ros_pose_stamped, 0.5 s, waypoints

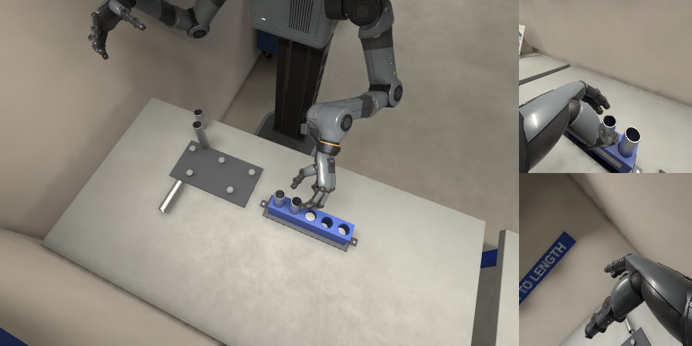R 499 -303 416, 52 84 -14, 85 -53 -5, 96, tips 17 -13 122, 29 106 123, 6 107 125, -18 107 121. L 599 268 172, 51 -41 -76, -64 -77 -2, 46, tips 17 -15 124, 26 -78 125, 6 -78 125, -13 -40 66. Base. Camera 885 301 906, -37 -21 -91, -45 89 -2
right_pose: {position: {x: 0.4991, y: -0.3030, z: 0.4160}, orientation: {x: -0.668, y: -0.349, z: -0.566, w: 0.335}}
right_gripper: {position: 0.0960}
right_thumb: {thumb_x: 0.0168, thumb_y: -0.0127, thumb_z: 0.1219}
right_index: {index_x: 0.0291, index_y: 0.1060, index_z: 0.1235}
right_middle: {middle_x: 0.0056, middle_y: 0.1070, middle_z: 0.1246}
right_ring: {ring_x: -0.0180, ring_y: 0.1068, ring_z: 0.1211}
left_pose: {position: {x: 0.5991, y: 0.2679, z: 0.1725}, orientation: {x: 0.879, y: -0.323, z: 0.332, w: 0.110}}
left_gripper: {position: 0.0464}
left_thumb: {thumb_x: 0.0171, thumb_y: -0.0153, thumb_z: 0.1238}
left_index: {index_x: 0.0264, index_y: -0.0783, index_z: 0.1249}
left_middle: {middle_x: 0.0056, middle_y: -0.0780, middle_z: 0.1250}
left_ring: {ring_x: -0.0131, ring_y: -0.0405, ring_z: 0.0663}
base: {forward: 0.0000, left: 0.0000, turn_left: 0.000}

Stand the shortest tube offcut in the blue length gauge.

right_pose: {position: {x: 0.4989, y: -0.3032, z: 0.4161}, orientation: {x: -0.668, y: -0.349, z: -0.566, w: 0.335}}
left_pose: {position: {x: 0.5544, y: 0.1796, z: 0.2113}, orientation: {x: 0.877, y: -0.361, z: 0.297, w: 0.110}}
left_gripper: {position: 0.0543}
left_thumb: {thumb_x: 0.0171, thumb_y: -0.0113, thumb_z: 0.1238}
left_index: {index_x: 0.0264, index_y: -0.0823, index_z: 0.1249}
left_middle: {middle_x: 0.0056, middle_y: -0.0820, middle_z: 0.1250}
left_ring: {ring_x: -0.0133, ring_y: -0.0406, ring_z: 0.0659}
base: {forward: 0.0001, left: 0.0000, turn_left: 0.000}
